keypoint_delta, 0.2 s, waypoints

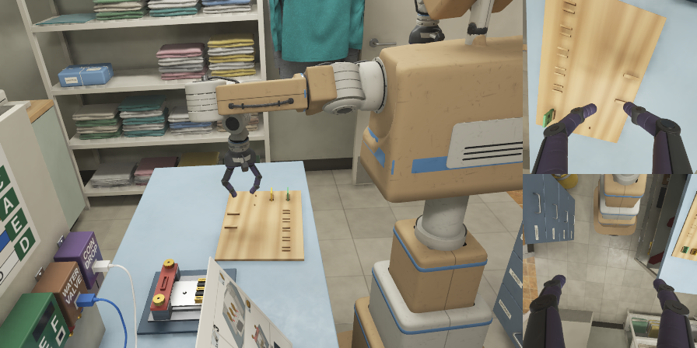R 457 387 1211, 0 100 0, -99 0 -10, 126, tips 0 -74 146, 0 74 147. L -91 666 1049, 0 100 0, -96 0 -27, 39, tips 0 28 146, 0 -27 146. Base. Camera 780, -3 50 86, 100 5 0

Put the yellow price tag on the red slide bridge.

R500500500501500499501500500 L533501544493499508505500495t500500500i500499500 B500500500
